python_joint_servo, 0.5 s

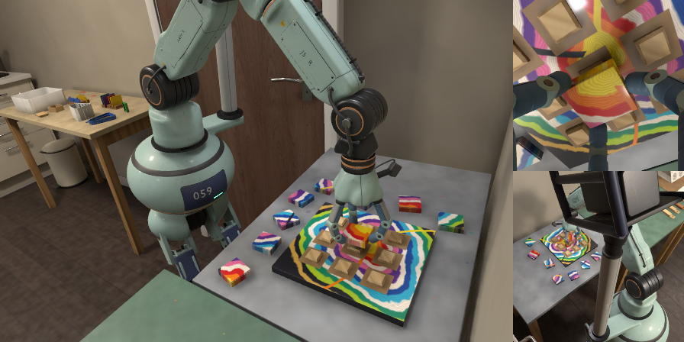R joints -12 38 94 -2 39 56, 510 113 66, 1 0 -100, 74 -67 0, 52, tips 0 -35 146, 29 17 146, -30 17 146. Torso joints 279. Base. Camera 856 -335 525, -74 48 -48, 59 80 -11
arm.servo_j([-0.209, 0.667, 1.649, -0.041, 0.689, 0.969])
arm.gripper.move(0.052)
arm.move_thumb(0.000, -0.035, 0.146)
arm.move_index(0.029, 0.017, 0.146)
arm.move_middle(-0.030, 0.017, 0.146)
torso.move(0.279)
base.move(0.000, 0.000, 0.000)

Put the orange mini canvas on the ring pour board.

arm.servo_j([-0.213, 0.694, 1.659, -0.044, 0.652, 0.962])
arm.gripper.move(0.038)
arm.move_thumb(0.000, -0.030, 0.145)
arm.move_index(0.027, 0.015, 0.145)
arm.move_middle(-0.025, 0.012, 0.144)
